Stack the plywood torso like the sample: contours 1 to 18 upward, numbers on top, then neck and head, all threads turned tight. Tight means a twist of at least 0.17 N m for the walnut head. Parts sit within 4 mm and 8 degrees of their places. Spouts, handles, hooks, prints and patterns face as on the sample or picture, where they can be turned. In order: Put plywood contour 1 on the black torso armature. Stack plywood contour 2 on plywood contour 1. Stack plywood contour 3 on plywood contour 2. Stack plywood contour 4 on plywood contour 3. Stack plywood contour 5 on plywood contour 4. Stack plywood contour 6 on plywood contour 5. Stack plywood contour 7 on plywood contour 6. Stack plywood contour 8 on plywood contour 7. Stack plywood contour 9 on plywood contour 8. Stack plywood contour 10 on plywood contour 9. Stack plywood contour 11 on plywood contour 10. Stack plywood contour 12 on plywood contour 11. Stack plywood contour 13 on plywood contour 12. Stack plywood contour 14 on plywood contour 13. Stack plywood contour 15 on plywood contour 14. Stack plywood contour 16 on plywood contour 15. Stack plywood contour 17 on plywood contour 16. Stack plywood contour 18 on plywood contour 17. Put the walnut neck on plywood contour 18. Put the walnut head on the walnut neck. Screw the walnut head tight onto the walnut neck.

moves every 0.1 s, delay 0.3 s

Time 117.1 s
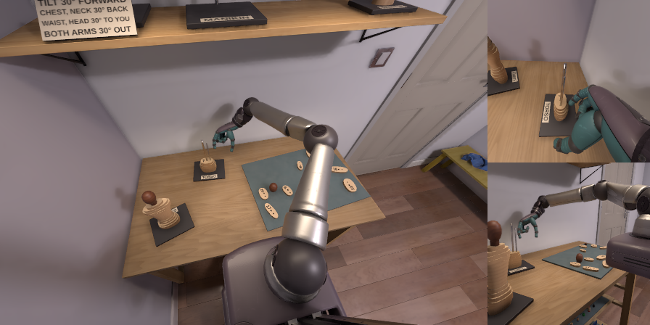C552 R480662395488589455404501527046t515505624i515588625m506543574r490541566l479539559e562601346

R549490480500524500500t500499500i500501500m500500501r500500501
R548491479500524500500
R547493478500524500500
R547495477500524500500
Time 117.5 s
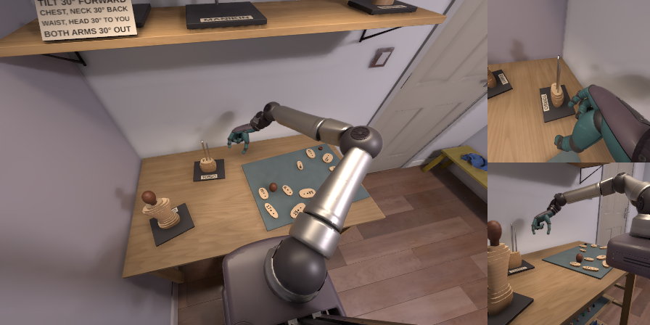C552 R498658390475589461417501555037t515511624i515582625m506544574r490540566l479539559e586589328

R546496476500525500500
R545498475500525500500
R545500474500524500500
R545502474500524500500
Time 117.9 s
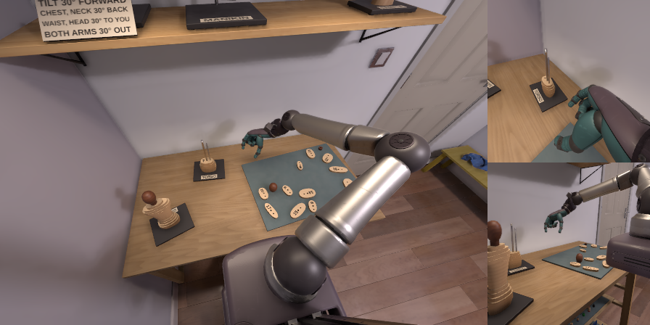C552 R511656384467589468432501573041t515508624i515585625m506543575r490540567l479539559e595582316

R545503473500524500500
R545505472500524500500
R545506471500524500500
R545508471500524499500
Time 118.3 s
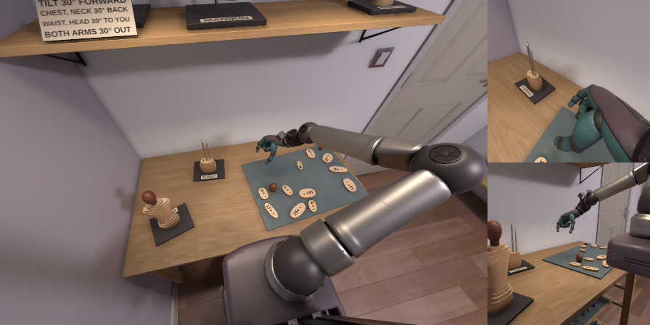C552 R525656377459589478454500589041t515508624i515585625m506543575r490540567l479539559e601573299

R546510470500525499500
R547512469500525499500
R548514467500525500500
R550516465500524500500
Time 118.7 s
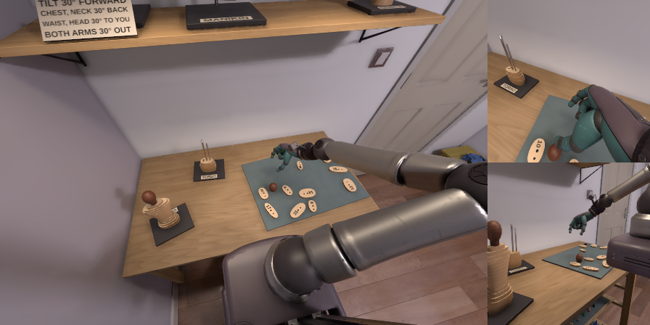C552 R542659368455589492483500598041t515508624i515585625m506543575r490540567l479539559e602565279

R550517465500523500500
R541515471500518499500
R529511479500512499500
R519508486500507499500
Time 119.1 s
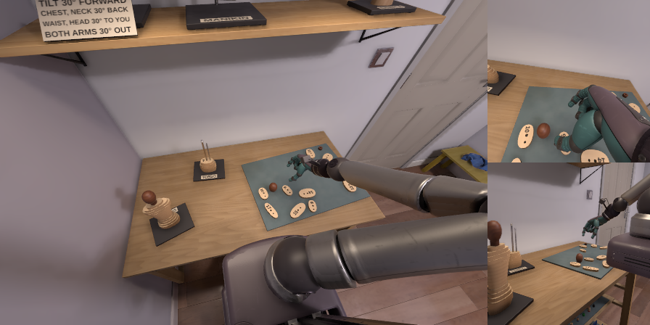C552 R555663359454589503507500600041t515508624i515585625m506543575r490540567l479539559e601563267

R514507490500505500500
R513506491500505500500
R513506491500505500500
R512506491500505500500
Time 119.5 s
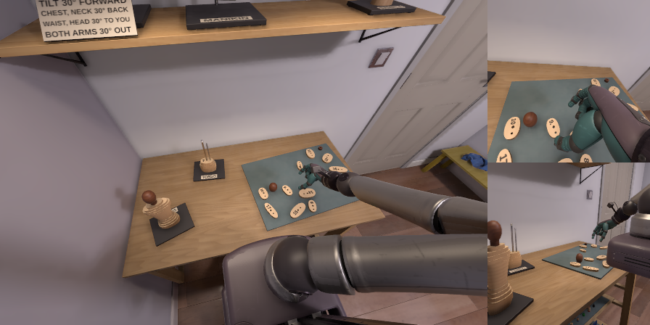C552 R565667353456589509521500598041t515508624i515585625m506543575r490540567l479539559e601563258

R512506491500505500500e498499493
R512507490e496497496
R513507490e495495499
R513507491e495494500
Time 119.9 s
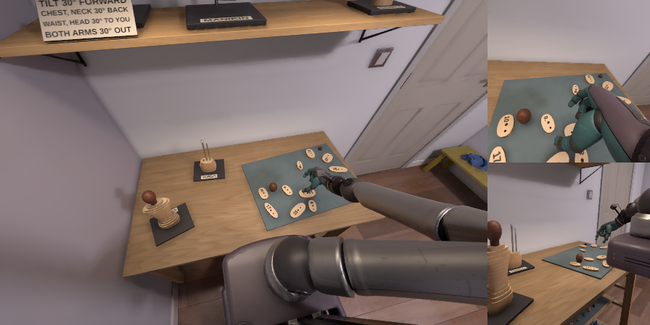C552 R569669350456589512526500597041t515508624i515585625m506543575r490540567l479539559e601564254

R514506491500501499500e496494501
R513506492e496495501
R513506492e498496501
R512506492e498498500
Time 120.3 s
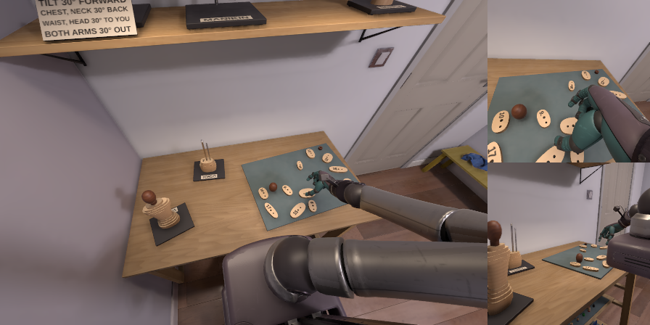C552 R573671347456589513528500596041t515508624i515585625m506543575r490540567l479539559e600563253

R512506492e499499500
R511506492500501500500e499499500
R518513487e502503500
R528523480e507508499
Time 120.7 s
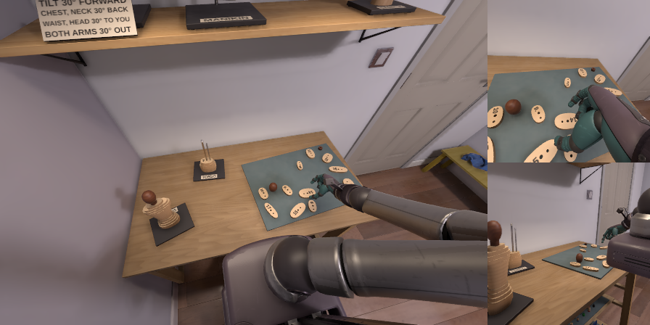C552 R577673345457589513529500596041t515508624i515585625m506543575r490540567l479539559e600562253

R532530477500500500500e512515498
R527531480e515519498
R516526486e514519498
R507518493e510515499
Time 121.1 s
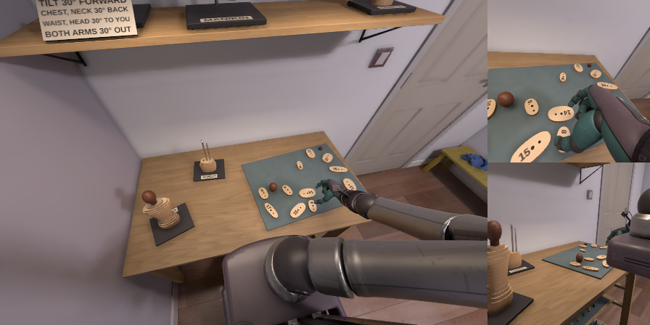C552 R584678340457589513529500596041t515508624i515585625m506543575r490540567l479539559e600563253

R502511497
hold
hold
hold
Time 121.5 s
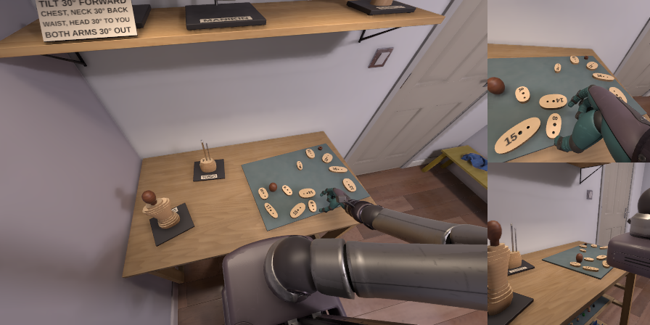C552 R589686336456589513529500596041t515508624i515585625m506543575r490540567l479539559e604569252

hold
hold
hold
R498500500
R497500501
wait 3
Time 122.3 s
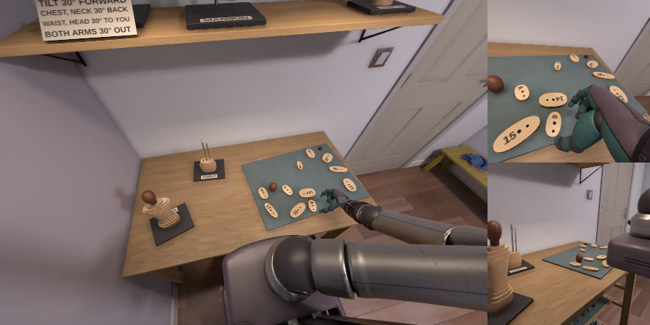C552 R589687336457589513529500596041t515508624i515585625m506543575r490540567l479539559e605570252

R493507501e505508500
R488514503e511517499
R484520504e515526498
R485521504e516529497
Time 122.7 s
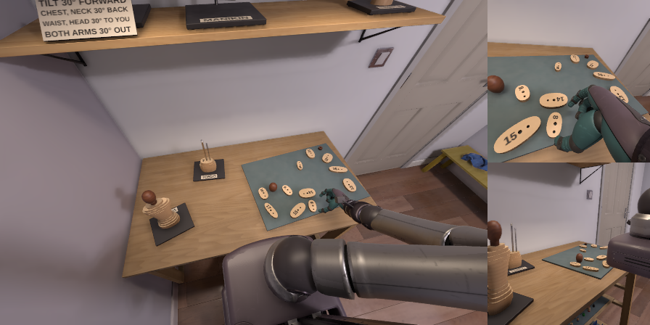C552 R589687336457589513529500596041t515508624i515585625m506543575r490540567l479539559e605570252

R489520503e514527497
R492518501t500505500i500494500e512523498
R496514501t500502500i500498500m500500499r500500499
R497511500t500508500i500493500m500500498r500501498l500500499
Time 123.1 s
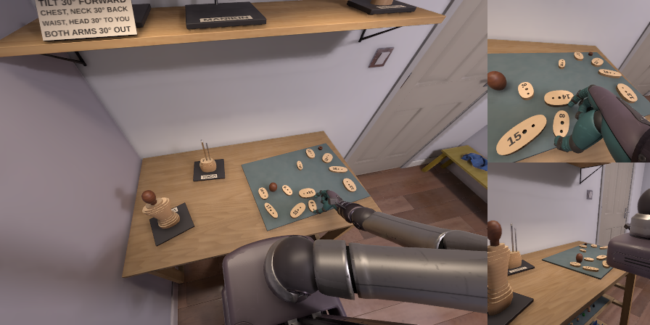C552 R584694338457589513529500596041t515508624i515585625m506543575r490540567l479539559e610579251

Rt500504500i500495500m500500499r500501500l500499500
hold
Rt500504500i501495500r499500500
Rt500511499i501488499m500500497r500500497l500501498
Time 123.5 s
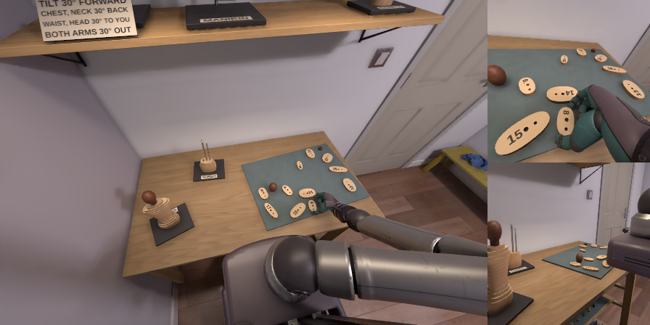C552 R583698338457589513529500596035t515512624i515581626m506543574r490540565l479539559e612584251

Rt500517498i501483498l501500497
Rm500500497r500500497l501501497
R500497500t500519497i501482497m500500497r500500497l501501497e496488511
R500491499i502481497m500500497r500500497l500500498e492477518
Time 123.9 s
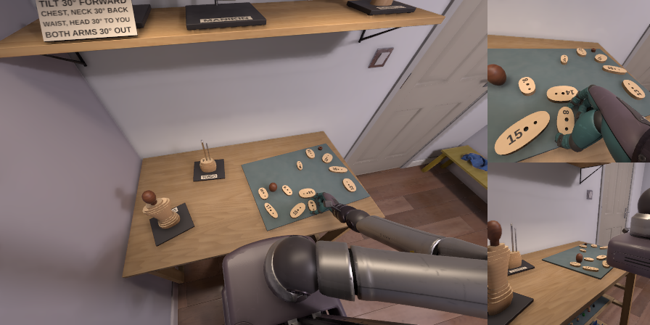C552 R583698338457589513529500596033t516513624i515579626m506544571r490541564l479539558e613585250

R500482500t501519497m500500497r500500497l500500498e485462526
R499476500m500500497r500500497l500500498e479456528
R499480500
Rm500500497r500501497l500501498
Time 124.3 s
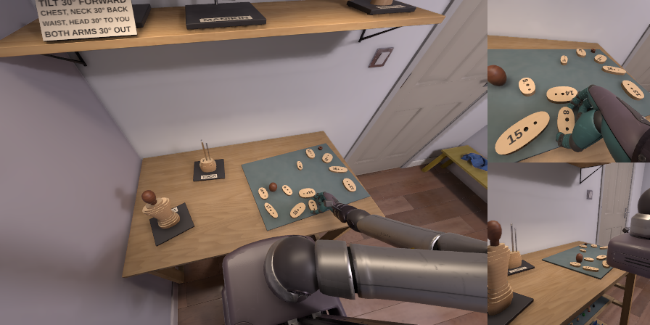C552 R584696338457589513529500596032t515514624i515579626m506544568r490540561l479539555e611579254

hold
R499498500
R499499500t502518497m500501498r499501499l500501499
hold
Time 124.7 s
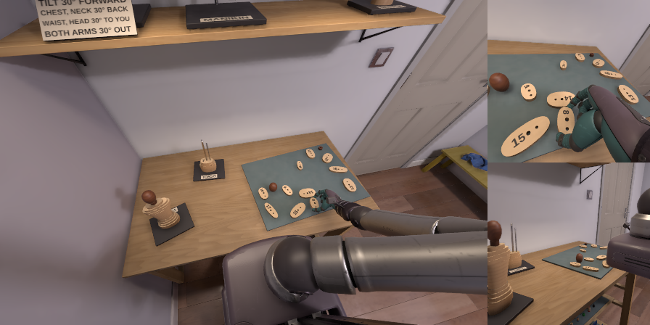C552 R584690338457589513529500596032t515514624i515579626m506544565r490541557l479540552e607571259

R499498500
R496493501r500501499e493489509
R491485504500499500500e485477519
R479474511500495500500e472463534
R467465518500491500500e464457538
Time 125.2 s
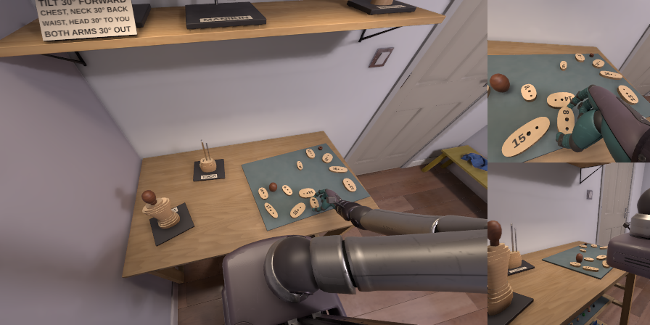C552 R583690338457589513529500596033t515514624i515579626m506545563r490542557l478541551e606570259

R455462524500487500500e460459538
R447463527500483500500
R443467529500480500500
R440469530500479500500
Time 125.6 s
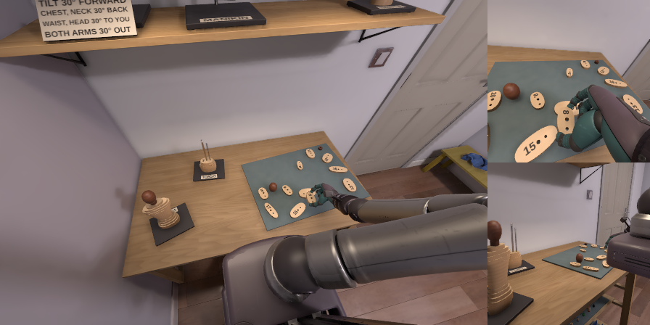C552 R577682341456589511524500597033t515514624i515579626m506545563r490543556l478541551e599561267

R440472530500477500500
R439473530500476501500
R440475530500475501500
R441476530500475501500
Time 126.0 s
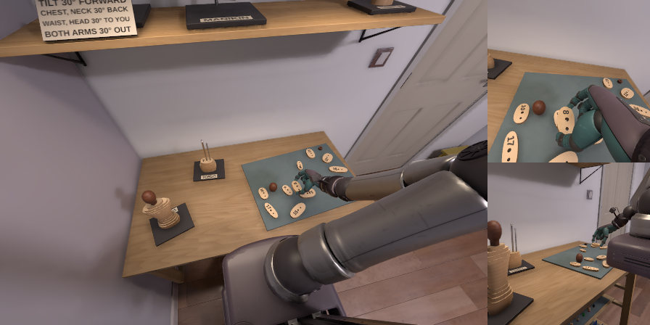C552 R557670352455589500499500600033t515514624i515579626m506545563r490543556l478541551e584549282

R441477530500475500500
R442477529500475500500
R443478528500475500500
R443478528500475500500
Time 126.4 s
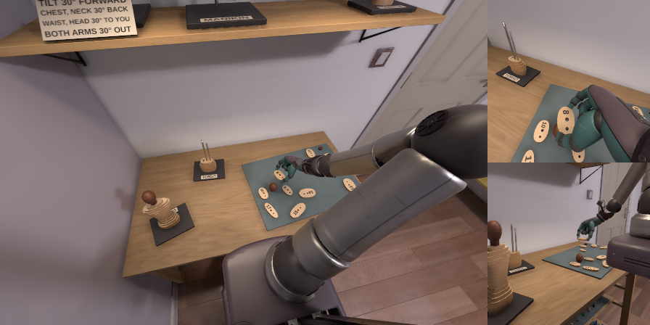C552 R540664360456589488475500597033t515514624i515579626m506545563r490543556l478541551e576546290

R443479528501475501500
R443479528501475501500
R443478528500475501500
R442478528500475500500
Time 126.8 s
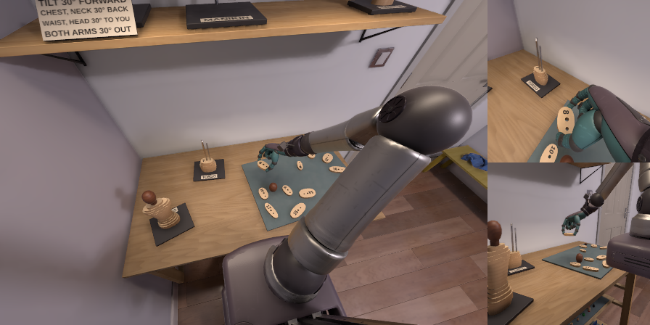C552 R520656370462589475446500584033t515514624i515579626m506545563r490543556l478541551e566546302

R441478529500475500500
R439478529500476500500
R438478530500476500500
R437478530500477500500
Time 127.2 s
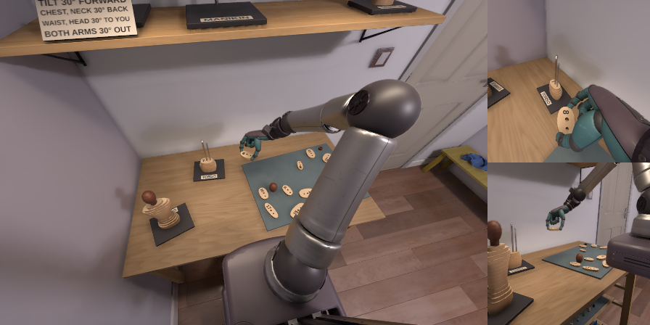C552 R504650377469589467427500569033t515514624i515579626m506545563r490543556l478541551e561549311

R436479530500478500500
R436481529500479500500
R436483529501480501500t503518497
R437487528501482501500
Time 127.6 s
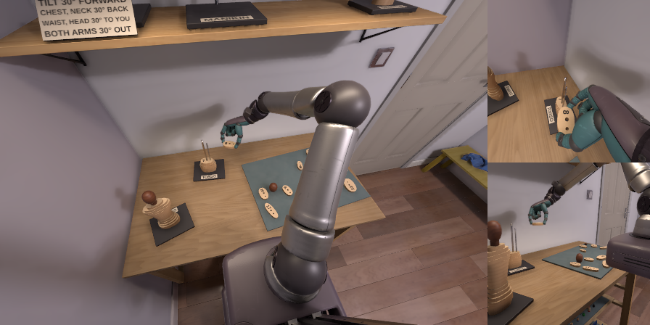C552 R485643387479589459412500547033t515514624i515579626m506545563r490543556l478541551e551556323

R444492521501487501500
R454497513500492500500
R469500505
R483501500
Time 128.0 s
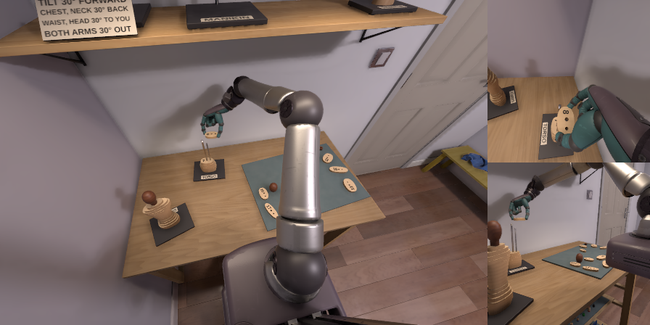C552 R465638396488589456404500527033t516514624i515579626m506545563r490543556l478541551e537568336

hold
R498500498
hold
Rt500518497
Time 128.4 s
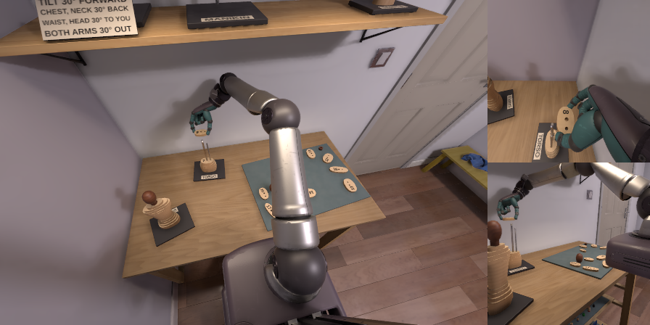C552 R455638398490589455402500522033t517514624i515579626m506545563r490543556l478541551e527577341

hold
hold
hold
hold
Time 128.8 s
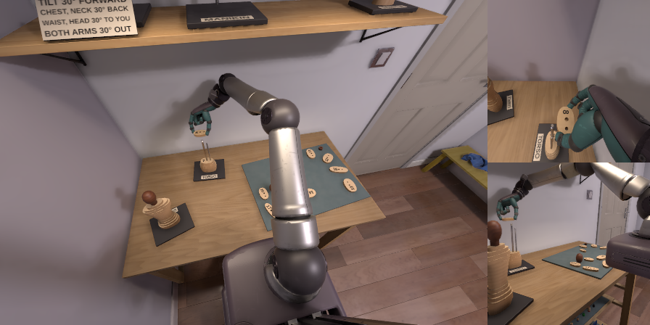C552 R454639398490589455402500522033t516514624i515579626m506545563r490543556l478541551e527577341

R503499499
hold
hold
hold
hold
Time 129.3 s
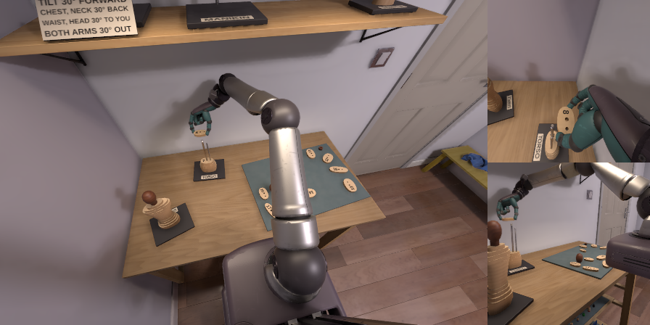C552 R455639398490589455402500522033t516514624i515579626m506545563r490543556l478541551e527577341

R503499493
R504499488500499501500
R505501482
R505503481
R504505484500499499500
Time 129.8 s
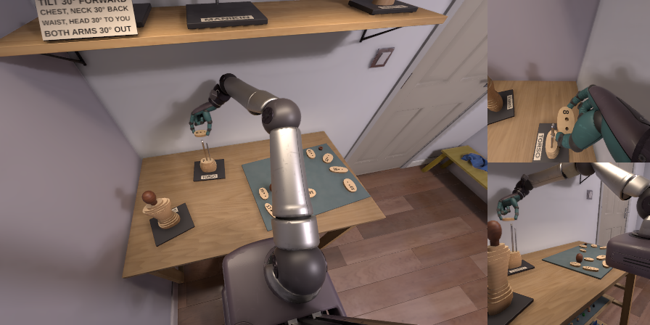C552 R455639397490589455402500522033t516514624i515579626m506545563r490543556l478541551e528576341

R503505488
R501506493500500498500
R500507496499500498500
R499508498499500497500
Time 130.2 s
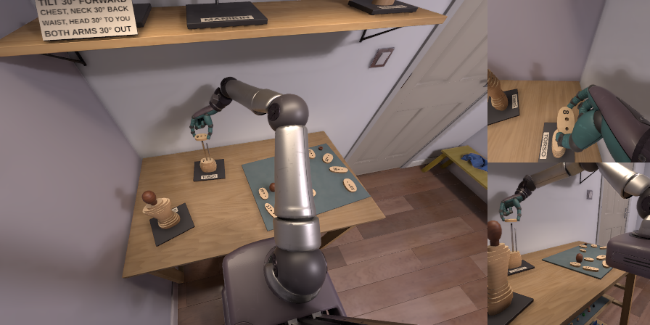C552 R456640392490589455402500521033t516514624i515579626m506545563r490543556l478541551e531572339

R499509499499500496500
R499509499
R500509499
R502510499500500502500
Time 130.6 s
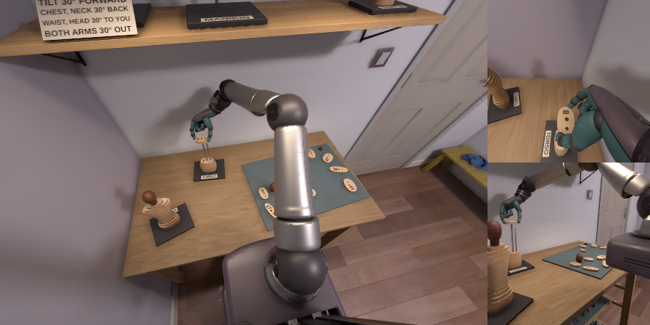C552 R456643391493589454402503521033t516514624i515579626m506545563r490543556l478541551e529572339

R503510499501500504500
R503512499501500505500
R503514499
R502522499
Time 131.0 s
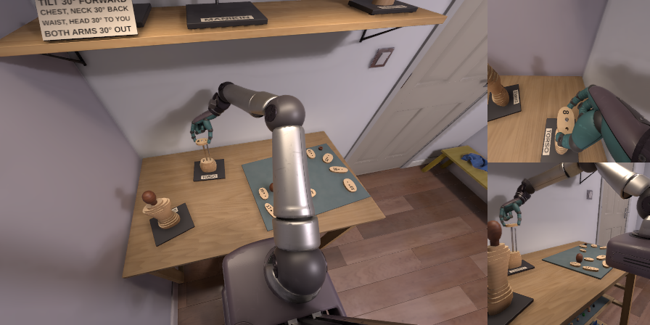C552 R456645391494589454402504521033t515514624i515578626m506545563r490543556l478541551e529573339

R501530499
R501540499500500501500
R501547499
R501552499
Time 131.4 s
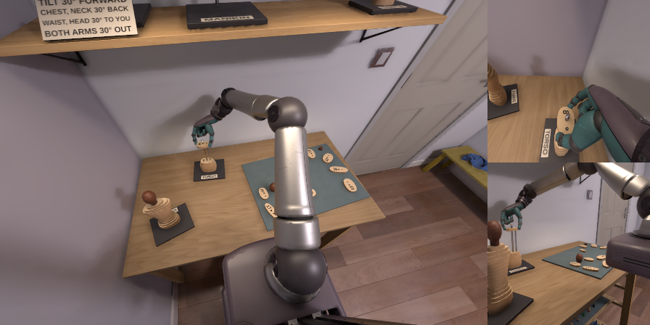C552 R456651391491589455402500521033t515514624i515579626m506545563r490543556l478541551e531575340

R501551499
R501543499
R501532499501500500500t501514499i501486498
R501520499t500505500i500495500
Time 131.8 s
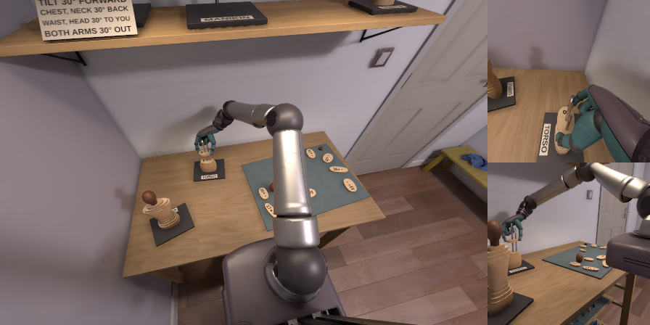C552 R456666391490588454402500521033t515514624i515579626m506545563r490543556l478541551e531582344

R501511499t500499500i500501500
R501505499t500497500i500503500
Rt500495500i500505500
Rt500484499i500516499m500499505r500500503l500499501
